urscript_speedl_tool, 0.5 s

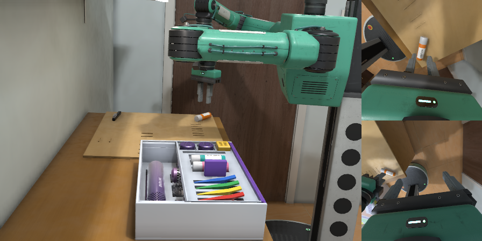R 101 207 1763, 0 100 0, 12 0 99, 110. L 109 356 1542, 0 100 0, -78 0 63, 29. Base. Camera 448, 1 28 96, 100 -5 0

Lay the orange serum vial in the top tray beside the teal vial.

speedl(in_tool([0.000, 0.000, 0.000, 0.00, 0.00, 0.00]), a=5) # right
rq_move(0) # right
speedl(in_tool([0.000, -0.005, 0.083, 0.00, 0.00, 0.05]), a=5) # left
rq_move(148) # left
set_base([0.000, 0.000, 0.000])
